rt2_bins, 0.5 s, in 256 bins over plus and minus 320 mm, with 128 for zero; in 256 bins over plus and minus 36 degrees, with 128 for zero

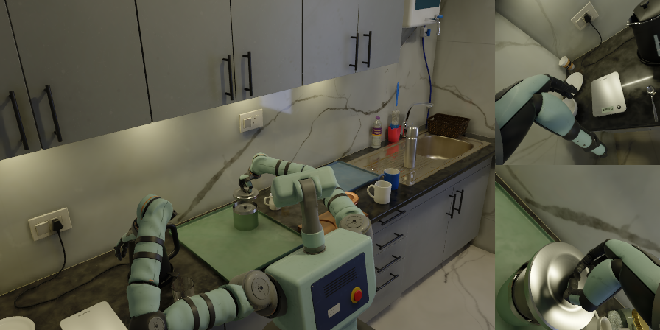R 736 -264 175, 5 0 -100, 100 0 5, 4, tips 14 27 91, 15 48 92, 6 38 53. L 346 431 349, 0 0 -100, -87 -50 0, 81, tips 13 10 103, 18 -89 104, 3 -90 105. Base. Camera -677 799 1060, 73 -56 -39, -62 -78 -5

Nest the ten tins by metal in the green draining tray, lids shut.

0 130 129 120 128 128 128 255 128 128 128 128 128 128 128 128 128 128 128 128 128 128 128 0 128 128 128 128 128 128 128 128 128 128 128 128
